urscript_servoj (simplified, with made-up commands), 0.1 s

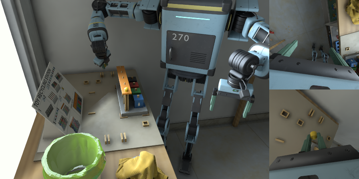R joints 70 95 -88 121 -98 94 -48, 164 -512 166, -53 -15 -84, -83 28 47, 21. L joints 92 37 -74 86 80 -98 47, 535 227 269, 0 0 -100, 0 -100 0, 110. Torso joints 490. Base. Camera 1264 110 771, -79 -30 -54, -35 94 1
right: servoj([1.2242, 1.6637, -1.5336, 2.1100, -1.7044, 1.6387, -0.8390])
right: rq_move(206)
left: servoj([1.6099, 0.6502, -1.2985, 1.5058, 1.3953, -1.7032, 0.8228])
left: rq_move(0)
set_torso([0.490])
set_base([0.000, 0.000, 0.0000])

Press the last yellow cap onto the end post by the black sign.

right: servoj([1.2248, 1.6651, -1.5068, 2.1461, -1.6769, 1.6607, -1.0637])
right: rq_move(255)
set_base([0.000, 0.000, -0.0001])
